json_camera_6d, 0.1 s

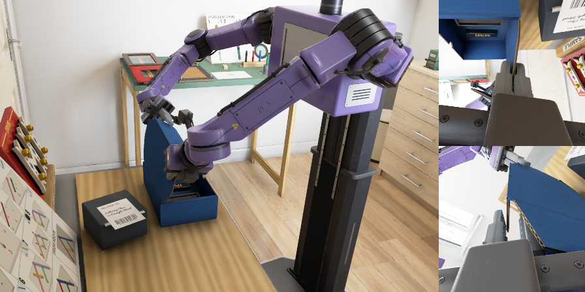R -152 -59 1195, 34 42 -84, -66 74 10, 20. L -106 63 989, -42 34 84, -91 -9 -41, 6. Camera 677, 5 -90 -44
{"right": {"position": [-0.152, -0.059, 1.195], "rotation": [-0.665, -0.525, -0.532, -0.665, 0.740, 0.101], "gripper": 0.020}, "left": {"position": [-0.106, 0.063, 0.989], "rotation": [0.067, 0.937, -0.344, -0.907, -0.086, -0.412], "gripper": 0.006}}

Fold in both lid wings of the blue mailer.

{"right": {"position": [-0.151, -0.073, 1.211], "rotation": [-0.656, -0.530, -0.537, -0.673, 0.733, 0.100], "gripper": 0.020}, "left": {"position": [-0.106, 0.063, 0.989], "rotation": [0.066, 0.938, -0.342, -0.907, -0.086, -0.411], "gripper": 0.000}}
